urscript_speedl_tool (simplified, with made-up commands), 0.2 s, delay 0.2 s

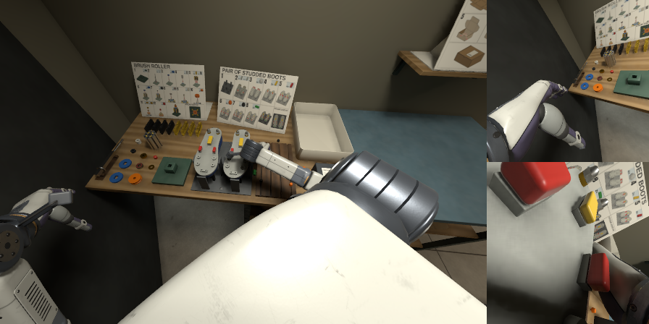R 92 647 479, 34 94 -4, 10 0 99, 0, tips 15 37 124, 16 59 125, 6 44 70, -10 40 62, -21 40 56. L -436 419 146, -4 98 20, 69 18 -70, 96, tips 15 12 123, 21 -106 124, 4 -106 125, -13 -107 122, -28 -104 102. Base. Head -40 54. Camera 672, 0 81 58, 100 0 0

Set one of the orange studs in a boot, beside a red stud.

right: speedl(in_tool([-0.011, 0.000, -0.029, 0.00, 0.00, 0.00]), a=5)
right: rq_move(255)
right: set_thumb([0.000, 0.000, 0.000])
right: set_index([0.000, 0.000, 0.000])
right: set_middle([0.000, 0.000, -0.007])
right: set_ring([0.000, 0.000, -0.005])
right: set_little([-0.001, 0.000, -0.006])
left: speedl(in_tool([0.000, 0.000, 0.000, 0.00, 0.00, 0.00]), a=5)
left: rq_move(0)
left: set_thumb([0.000, 0.000, 0.000])
left: set_index([0.000, 0.000, 0.000])
left: set_middle([0.000, 0.000, 0.000])
left: set_ring([0.000, 0.000, 0.000])
left: set_little([0.000, 0.000, 0.000])
set_base([0.000, 0.000, 0.00])
set_head([0.00, 0.00])
